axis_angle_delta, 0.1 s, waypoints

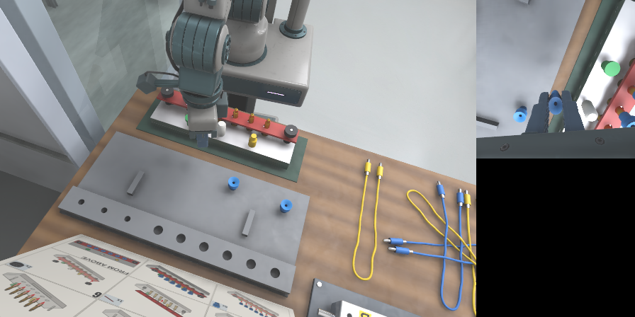R 470 -12 90, 0 0 -100, -96 -29 0, 16. Camera 812 80 588, -53 -2 -85, -18 98 9

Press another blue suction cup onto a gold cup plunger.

position: -6.7 3.4 2.7; rotation: 0.25 0.16 0.96 0.4; gripper: 0.9
